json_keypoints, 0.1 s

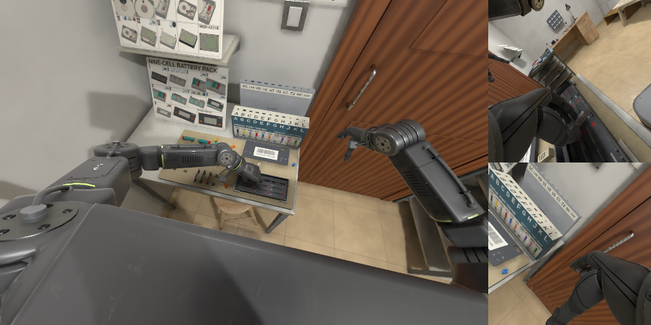R 527 -264 214, 0 0 -100, 99 14 0, 81, tips 13 -10 103, 18 89 104, 3 89 105, -11 90 102, -24 88 86. L 393 36 51, 3 -8 -100, 5 100 -8, 15, tips 12 -25 104, 20 -53 105, 5 -53 105, -9 -34 54, -19 -34 48. Base. Head 12 60. Camera 119 13 695, 49 11 -87, 21 -98 0
{"right": {"points": [526.7, -263.4, 334.4, 477.1, -270.8, 214.4, 576.7, -256.5, 214.5], "thumb": [12.6, -10.3, 103.3], "index": [17.7, 89.0, 104.3], "middle": [3.3, 89.5, 105.3], "ring": [-10.5, 89.9, 102.2], "little": [-23.7, 87.8, 85.8]}, "left": {"points": [389.2, 45.6, 170.5, 393.5, 53.7, 49.6, 391.9, 18.5, 52.3], "thumb": [12.4, -25.3, 104.4], "index": [20.3, -53.1, 105.2], "middle": [5.1, -53.4, 105.0], "ring": [-8.6, -34.1, 53.9], "little": [-18.6, -33.6, 47.8]}, "base": [0.0, 0.0, 0.000], "head": [0.211, 1.046]}

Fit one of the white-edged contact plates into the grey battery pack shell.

{"right": {"points": [526.8, -263.0, 334.5, 477.2, -270.5, 214.4, 576.8, -256.1, 214.5]}, "left": {"points": [388.8, 105.0, 185.1, 392.4, 115.5, 64.3, 390.8, 79.9, 66.5], "thumb": [12.6, -25.6, 104.4], "index": [20.2, -53.0, 105.1], "middle": [5.1, -53.1, 105.0], "ring": [-8.7, -34.3, 55.3], "little": [-18.5, -33.6, 48.5]}}
